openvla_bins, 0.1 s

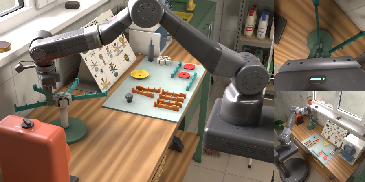R -319 36 1390, -1 88 48, -36 -45 82, 18. Base. Camera 859, 1 -87 -49

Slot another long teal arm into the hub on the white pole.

128 122 125 128 128 128 42 128 128 128
